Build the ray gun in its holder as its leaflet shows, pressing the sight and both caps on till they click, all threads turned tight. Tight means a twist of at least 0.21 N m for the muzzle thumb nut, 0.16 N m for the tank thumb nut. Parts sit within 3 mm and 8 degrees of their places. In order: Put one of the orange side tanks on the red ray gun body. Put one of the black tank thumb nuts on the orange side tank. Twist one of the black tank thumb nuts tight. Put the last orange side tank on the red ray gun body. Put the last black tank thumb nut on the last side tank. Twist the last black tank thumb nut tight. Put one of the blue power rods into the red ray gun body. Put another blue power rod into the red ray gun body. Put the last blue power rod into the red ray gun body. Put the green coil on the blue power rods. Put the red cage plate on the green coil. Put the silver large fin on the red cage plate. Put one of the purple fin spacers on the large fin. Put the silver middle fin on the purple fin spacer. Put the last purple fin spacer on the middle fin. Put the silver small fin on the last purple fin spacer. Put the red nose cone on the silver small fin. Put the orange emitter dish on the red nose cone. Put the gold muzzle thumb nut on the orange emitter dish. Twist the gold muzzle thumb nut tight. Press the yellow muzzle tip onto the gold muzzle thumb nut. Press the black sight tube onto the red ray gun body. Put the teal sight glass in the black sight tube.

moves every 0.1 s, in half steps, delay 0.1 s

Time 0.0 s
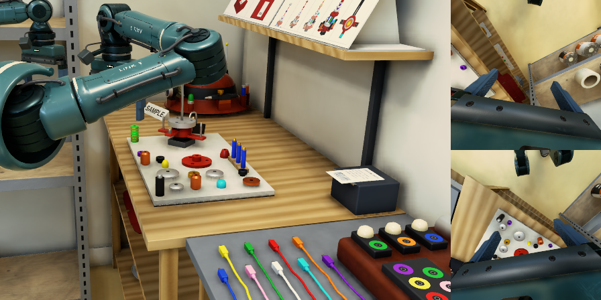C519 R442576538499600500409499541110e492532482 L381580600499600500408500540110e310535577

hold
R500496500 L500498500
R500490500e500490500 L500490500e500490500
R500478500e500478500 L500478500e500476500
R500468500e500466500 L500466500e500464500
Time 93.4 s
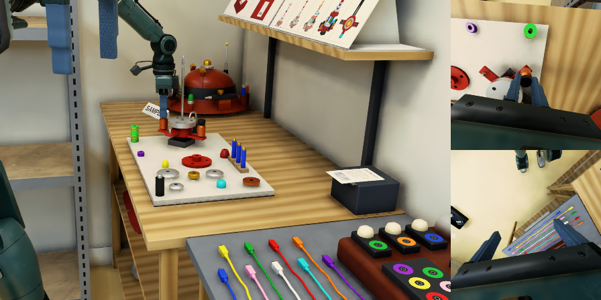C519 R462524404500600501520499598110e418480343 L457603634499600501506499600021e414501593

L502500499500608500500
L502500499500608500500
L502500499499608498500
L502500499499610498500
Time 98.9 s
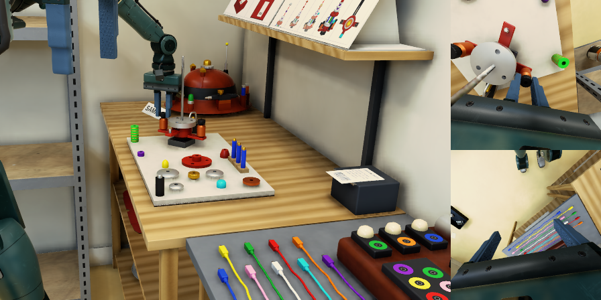C519 R462524404500600501520499598110e418480343 L457603634498600500410498543021e414501593

L502500499499610498500
L502500499499610498500
L502500499499608498500
L502500499499608498500
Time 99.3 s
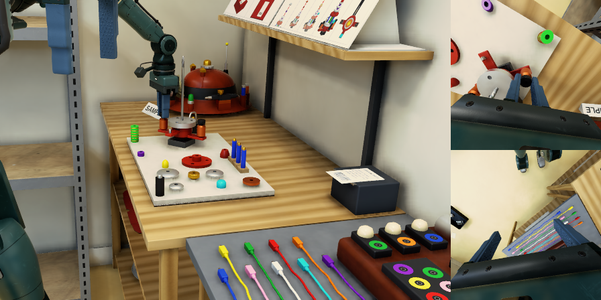C519 R462524404500600501520499598110e418480343 L457603634498600501467499594021e414501593

L502498499499610498500
L502498499499610498500
L502500499499610498500
L502500499500608500500
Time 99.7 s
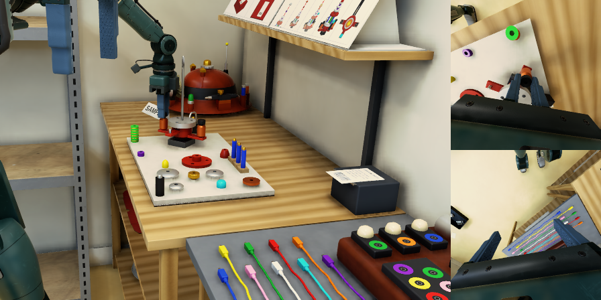C519 R462524404500600501520499598110e418480343 L457603634499600501544500590021e414501593

L502498499500608500500
L500500497499608498500
L500500497499608498500
L502500499500610500500
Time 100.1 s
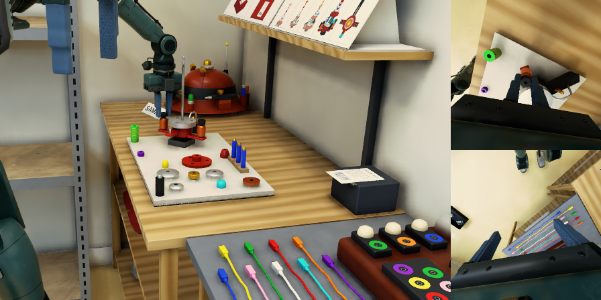C519 R462524404500600501520499598110e418480343 L457603634499600501594501533021e413501593

L502498499500610500500
L502500499499610498500
L502500499499602498500
L502500499500566500500
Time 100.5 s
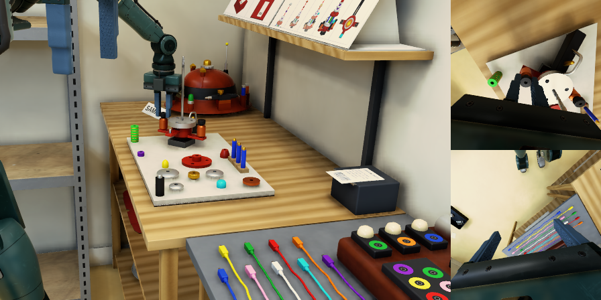C519 R462524404500600501520499598110e418480343 L457603634499600501590501457021e413502593

L502498499500526500500
hold
hold
L499500498499500498510
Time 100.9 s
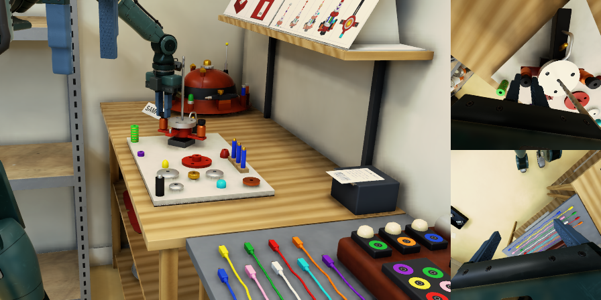C519 R462524404500600501520499598110e418480343 L457603634498600501580502440021e413502593

hold
hold
hold
L501500502500492500500
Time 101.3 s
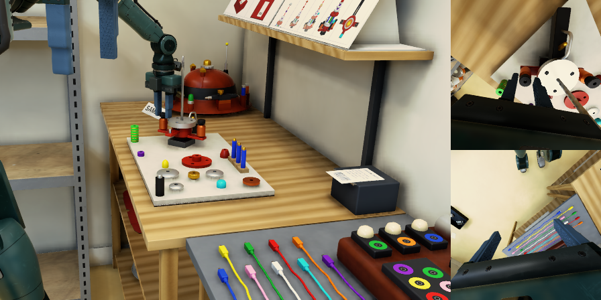C519 R462524404500600501520499598110e418480343 L457603634499600500580501439031e413502593

L501500502500456500500
L500500500500416500500
L498500501500394500500
L500500500500392500500
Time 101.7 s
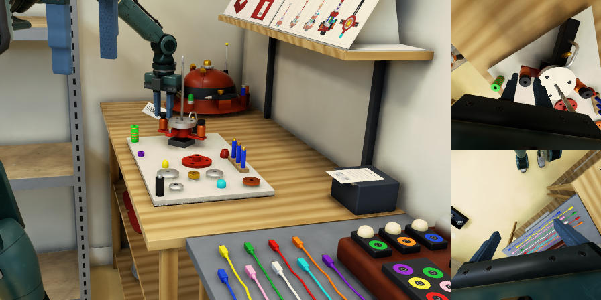C519 R462524404500600501520499598110e418480343 L457603634499600500597501475031e413502593

L500500500500392500500
L500500500500390500500
L500498500500390500500
L500500500498392501500
